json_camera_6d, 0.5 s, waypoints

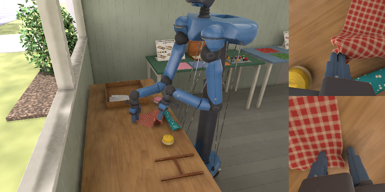R -71 190 1574, 1 88 48, -51 42 -75, 37. L 110 157 1431, -28 88 39, 43 -25 87, 2. Base. Camera 929, -2 -88 -48
{"right": {"position": [-0.071, 0.190, 1.574], "rotation": [0.863, 0.231, -0.450, -0.505, 0.419, -0.755], "gripper": 0.037}, "left": {"position": [0.110, 0.157, 1.431], "rotation": [-0.855, -0.416, 0.308, 0.433, -0.247, 0.867], "gripper": 0.002}, "base": [0.000, 0.000, 0.000]}

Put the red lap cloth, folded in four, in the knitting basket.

{"right": {"position": [-0.070, 0.190, 1.577], "rotation": [0.863, 0.224, -0.453, -0.505, 0.416, -0.756], "gripper": 0.031}, "left": {"position": [0.110, 0.157, 1.431], "rotation": [-0.856, -0.416, 0.308, 0.432, -0.247, 0.867], "gripper": 0.003}, "base": [0.000, 0.000, 0.000]}
